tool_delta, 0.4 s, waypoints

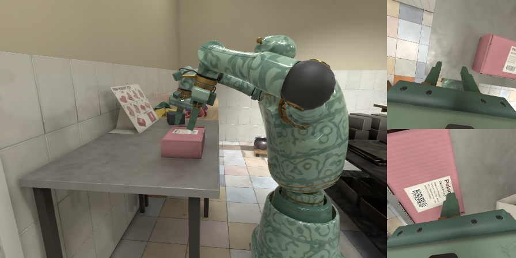R -76 212 973, -26 97 4, -96 -26 11, 0. L -5 151 668, -29 95 11, 12 -8 99, 47. Base. Camera 1131, 0 25 97, 100 0 0

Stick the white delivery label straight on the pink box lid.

R491496494500500500500 L500500500 B500500500
